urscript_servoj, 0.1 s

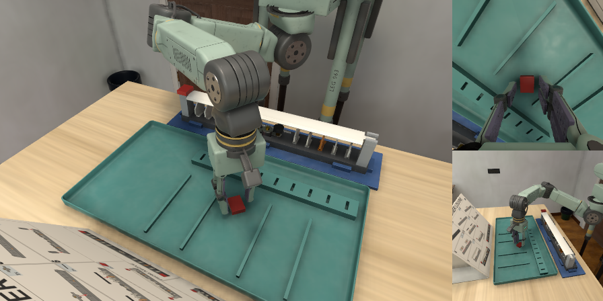R joints 36 107 -83 97 -72 95 13, 719 131 39, 0 -1 -100, 77 -64 0, 42. Torso joints 578. Base. Camera 1009 312 468, -61 -42 -67, -55 83 -2
servoj([0.6202, 1.8681, -1.4523, 1.6854, -1.2609, 1.6559, 0.2208])
rq_move(166)
set_torso([0.578])
set_base([0.000, 0.000, 0.0000])

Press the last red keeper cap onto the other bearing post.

servoj([0.6232, 1.8685, -1.4515, 1.6887, -1.2622, 1.6539, 0.2220])
